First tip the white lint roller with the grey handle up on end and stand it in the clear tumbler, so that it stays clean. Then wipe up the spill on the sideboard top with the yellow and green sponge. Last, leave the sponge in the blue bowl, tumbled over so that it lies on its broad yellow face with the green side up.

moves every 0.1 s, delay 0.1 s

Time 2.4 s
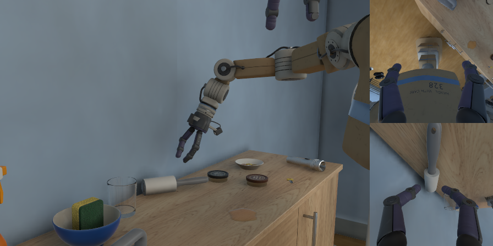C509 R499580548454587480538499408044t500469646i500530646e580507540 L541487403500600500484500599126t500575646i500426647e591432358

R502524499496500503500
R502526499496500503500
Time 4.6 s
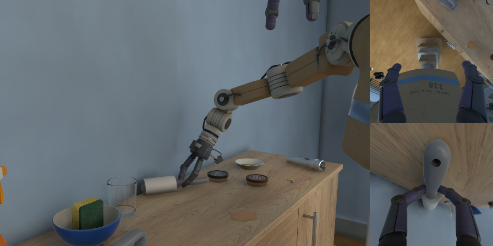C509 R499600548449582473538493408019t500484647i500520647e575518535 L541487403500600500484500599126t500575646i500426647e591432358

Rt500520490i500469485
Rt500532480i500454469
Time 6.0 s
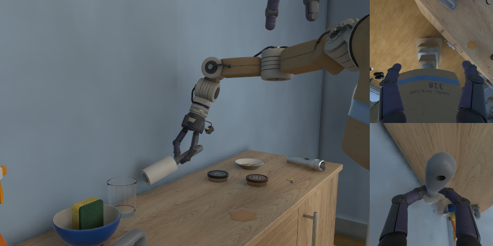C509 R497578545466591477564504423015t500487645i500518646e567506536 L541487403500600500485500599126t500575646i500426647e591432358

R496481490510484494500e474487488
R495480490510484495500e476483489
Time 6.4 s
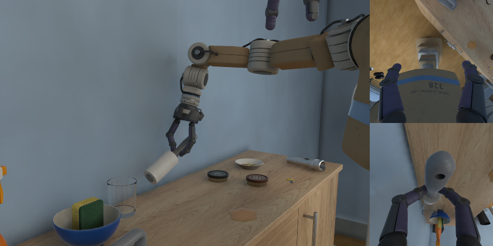C509 R495571541479596485581508441015t500487645i500518646e558498532 L541487403500600500484500599126t500575646i500426647e591432358

R496481492510485495500e480475488
R496481492510484495500e479476485 Le498502503
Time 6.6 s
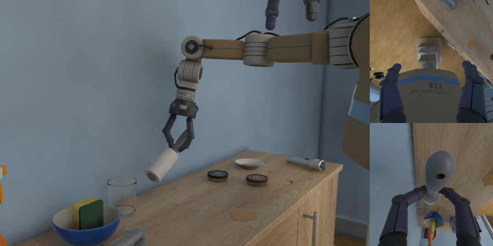C509 R493567540484598490587509452015t500487645i500518646e554493530 L541487403500600500484500599126t500575646i500426647e591431358

R496481491510484494500e479478483
R497481492510485494500e480481482
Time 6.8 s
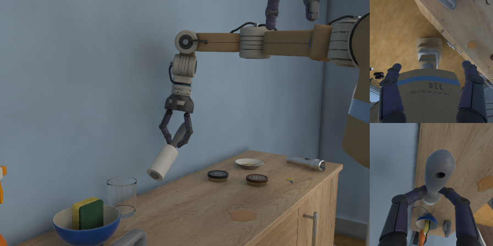C509 R492564539489599495593509463015t500487645i500518646e550488526 L541487403500600500485500599126t500575646i500426647e591432358

R496481492510485495500e481480481
R497482492510485495500e483480481
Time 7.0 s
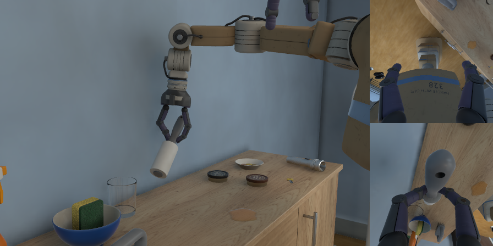C509 R491560537493600501597507475015t500487645i500518646e547484523 L541487403500600500485500599126t500575646i500426647e591432358

R497481492510485495500e484481480
R497481491510485494500e485485479
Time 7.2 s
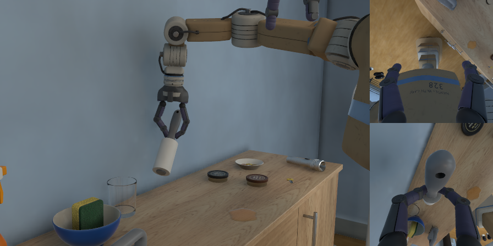C509 R490556536496600509599505487015t500487645i500518646e544479519 L541487403500600500484500599126t500575646i500426647e591432358

R497482491510485494500e486487479
R496483491510485495500e488486480
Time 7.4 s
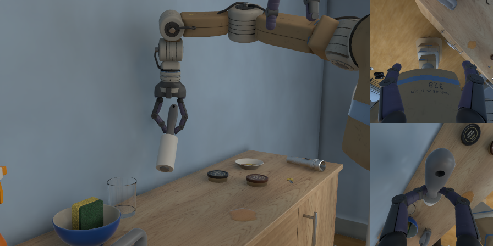C509 R489553535499599516600501498015t500487645i500518646e541476515 L541487403500600500484500599126t500575646i500426647e591432358

R494486488511485497500
R492488485511485500500
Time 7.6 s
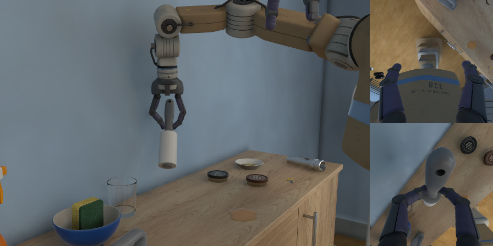C509 R487550533499597524599498510015t500487645i500518646e540473512 L541487403500600500484500599126t500575646i500426647e591432358

R489492481511486503500
R487495477511487505500
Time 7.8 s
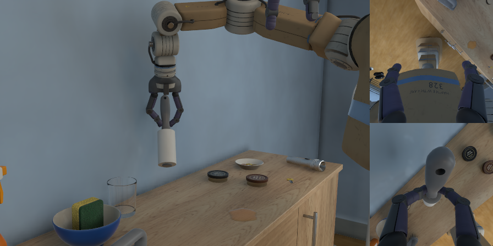C509 R484548529494595532598499521015t500487645i500518646e540471511 L541487403500600500484500599126t500575646i500426647e591432358

R486496476511487506500
R485497476511487507500t500532480i500450462
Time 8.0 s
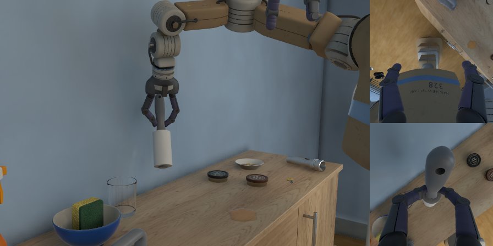C509 R481548524487591539595501530015t500487645i500518646e539470510 L541487403500600500484500599126t500575646i500426647e591432358

R484497476511487507500
R484497475512487507500
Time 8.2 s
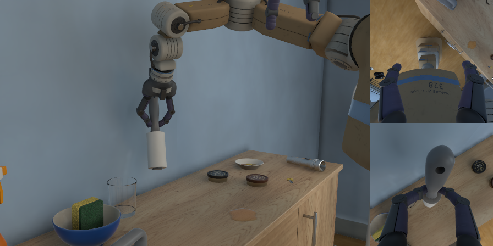C509 R477547520478587545592503539015t500487645i500518646e538470508 L541487403500600500484500599126t500575646i500426647e591432358

R484497475512487508500
R485498476511486508500
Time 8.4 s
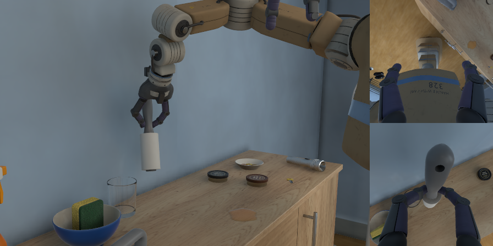C509 R473547514469581550587504548015t500487645i500518646e536470504 L541487403500600500484500599126t500575646i500426647e591432358

R485498477511486507500
R485497477511487507500
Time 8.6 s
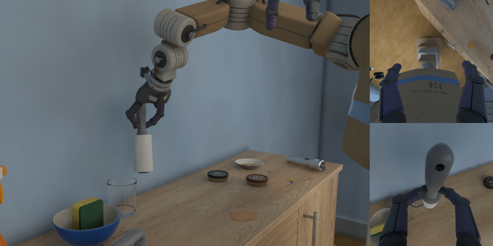C509 R469547510459575552582504558015t500487645i500518646e534470501 L541487403500600500484500599126t500575646i500426647e591432359

R484497476512487507500
R485497477511487507500
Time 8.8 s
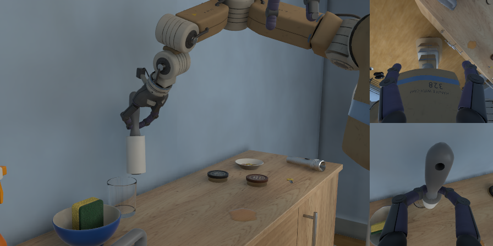C509 R465546505450568554575503566015t500487645i500518646e532471497 L541487403500600500484500599126t500575646i500426647e591432359

R488498481509489506500
R492498486507492505500
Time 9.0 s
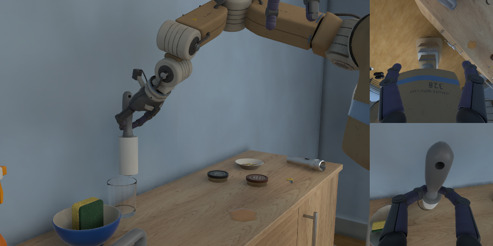C509 R462546500442561554569501572015t500487645i500518646e530472494 L541487403500600500484500599126t500575646i500426647e591432359

R496498492504495503500
R500498497
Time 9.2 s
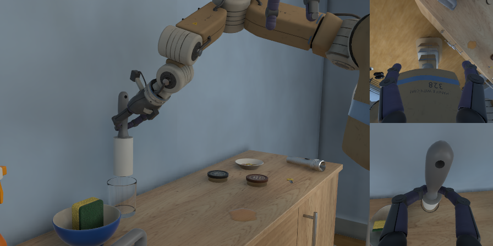C509 R460546499439558554566500575015t500487645i500518646e529472492 L541487403500600500484500599126t500575646i500426647e591432359

hold
hold
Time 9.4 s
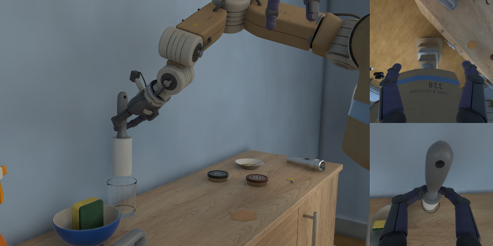C509 R460546499438558554566500575015t500487645i500518646e529472492 L541487403500600500484500599126t500575646i500426647e591432359

hold
hold
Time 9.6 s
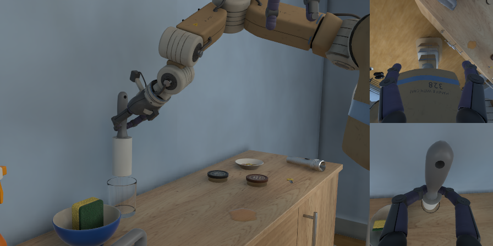C509 R460546498438558554566500575015t500487645i500518646e529472492 L541487403500600500484500599126t500575646i500426647e591432359

R503496499
hold
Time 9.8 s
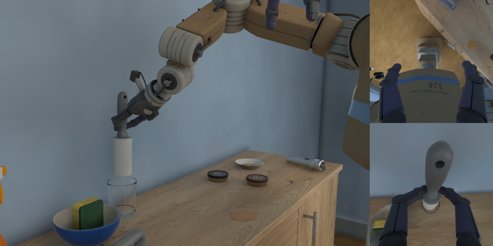C509 R460546498438558554566500575015t500487645i500518646e529472492 L541487403500600500484500599126t500575646i500426647e591432359

hold
hold
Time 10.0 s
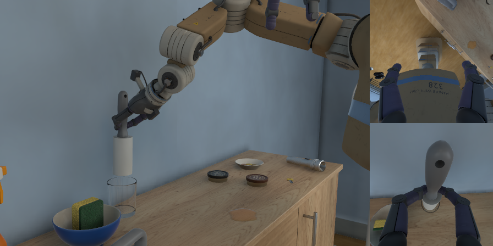C509 R460546498438558554566500575015t500487645i500518646e530472492 L541487403500600500484500599126t500575646i500426647e591432359

R500505500501500499500
R498513501502500498500
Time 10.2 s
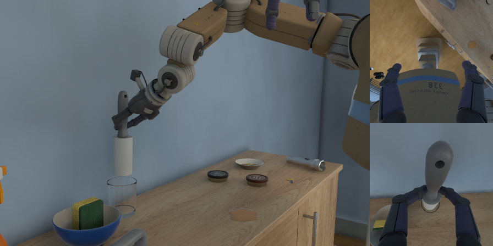C509 R460547499439558554566500575015t500487645i500518646e529472492 L541487403500600500484500599126t500575646i500426647e591432359

R497522501501500497500
R498529500e493524498
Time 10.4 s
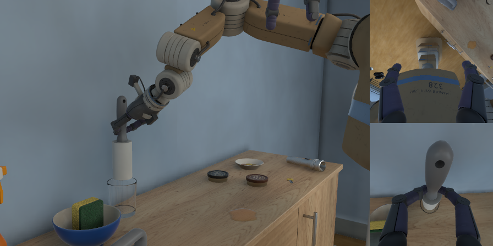C509 R459552499440559555566497575015t500487645i500518646e528476491 L541487403500600500484500599126t500575646i500426647e591432359

R500533500t500532481i500450461e493530500
R502533500e495530501
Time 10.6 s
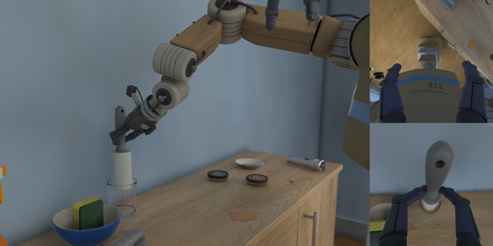C509 R459560499441559555566497575015t500487645i500518646e526482491 L541487403500600500484500599126t500575646i500426647e591432359

R502528499500500500500e496528501
R502521499e498524503
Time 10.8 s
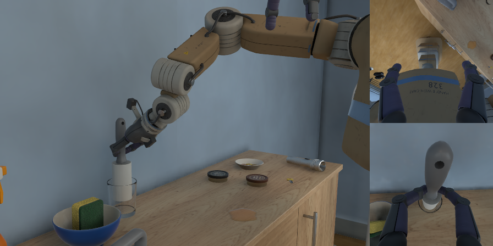C509 R459566499441559555566497575015t500487645i500518646e526488491 L541487403500600500484500599126t500575646i500426647e591432359

R502515499e500519503
R502509499e501513502
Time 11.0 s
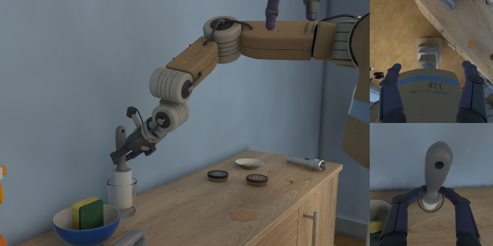C509 R459571499441559555566496575015t500487645i500518646e525492491 L541487403500600500484500599126t500575646i500426647e591431358

R501503499
hold
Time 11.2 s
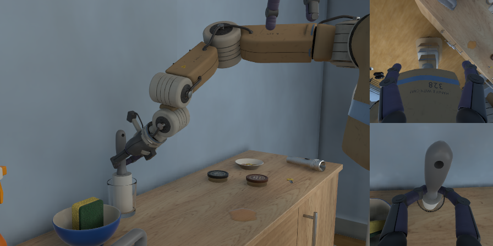C509 R459572499441559555566497575015t500487645i500518646e526493492 L541487403500600500484500599126t500575646i500426647e591432359

hold
hold
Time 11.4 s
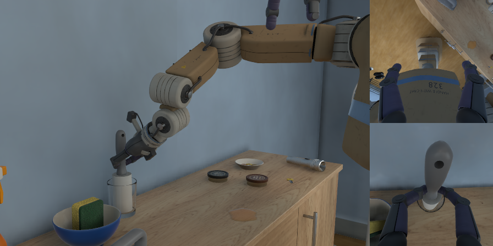C509 R459572499441559555566497575015t500487645i500518646e526493492 L541487403500600500484500599126t500575646i500426647e591432359

Rt500525487i500459474
Rt500509497i500484494
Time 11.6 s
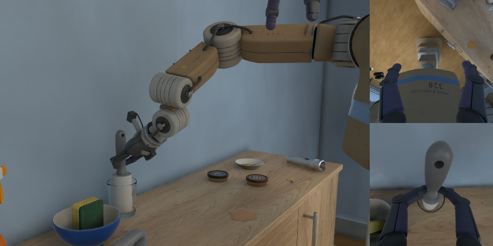C509 R459572499441559555566497575015t500486645i500518646e526493492 L541487403500600500484500599126t500575646i500426647e591432359

Rt500499500i500501500
R502499500t500497500i500503500
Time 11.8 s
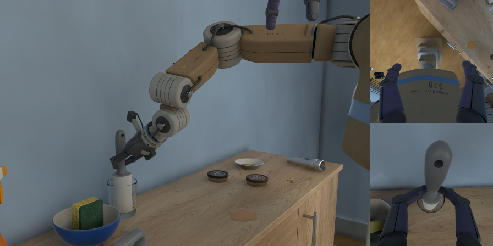C509 R459572499441559555566497575017t500485646i500519646e526493492 L541487403500600500484500599126t500575646i500426647e591432359

Rt500496500i500504500
Rt500485500i500512500
